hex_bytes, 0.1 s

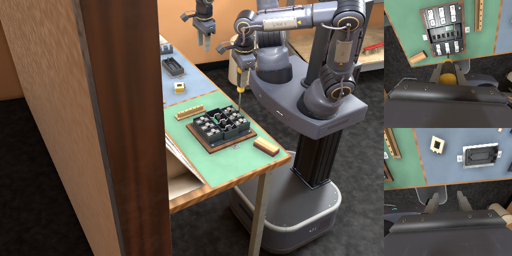R 46 887 1599, 0 100 0, -48 0 88, 45. L 174 849 1274, 1 100 0, -25 1 97, 29. Base. Camera 1915, 0 64 77, 100 0 0

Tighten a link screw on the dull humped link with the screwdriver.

8008008008008008009638028068067F4805579FF5800800800
